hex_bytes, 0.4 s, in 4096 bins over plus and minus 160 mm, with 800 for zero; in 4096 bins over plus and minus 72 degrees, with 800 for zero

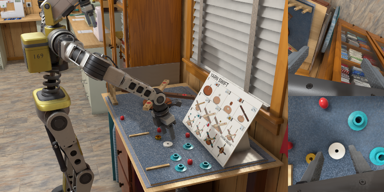R 93 712 1246, 25 96 16, 55 0 -84, 53. L -335 341 2002, 23 97 11, -43 0 90, 110. Base. Camera 778, -1 39 92, 100 2 0

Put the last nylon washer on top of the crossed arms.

79E7EC98180080080083E800800800800800800000800800800
